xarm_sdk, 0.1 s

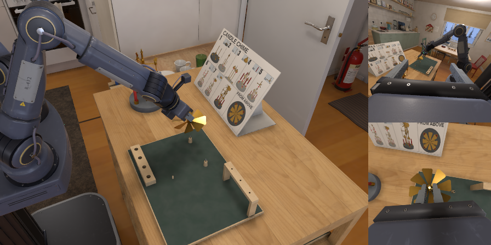R 581 -235 171, 56 14 -82, 24 -97 0, 15. L 282 293 459, 35 -93 -9, -92 -36 12, 110. Base. Camera 245 -930 827, 31 68 -66, 90 -43 -1
right.set_servo_cartesian([581.1, -235.3, 171.4, -179.8, -35.4, 13.9])
right.set_gripper_position(118)
left.set_servo_cartesian([282.0, 293.0, 458.9, 127.4, -81.1, -16.3])
left.set_gripper_position(850)
base.move(0.0, 0.0, 0.0)

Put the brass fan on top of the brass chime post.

right.set_servo_cartesian([575.5, -186.2, 206.6, -179.9, -35.5, 24.9])
right.set_gripper_position(98)
left.set_servo_cartesian([282.3, 293.2, 458.5, 127.7, -81.0, -16.6])
base.move(0.0, 0.1, 0.0)
